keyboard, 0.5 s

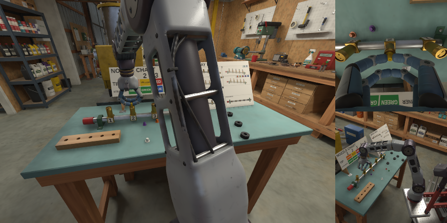R -184 270 606, -3 99 12, -98 0 -19, 7, tips 18 -13 131, 18 9 131, -18 6 130, -18 -6 130. Base. Head -47 27. Camera 366, 0 46 89, 100 0 0

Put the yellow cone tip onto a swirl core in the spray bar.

> z6 thumb 0 -10 3 index -4 13 4 middle 0 10 3 ring 0 -10 3
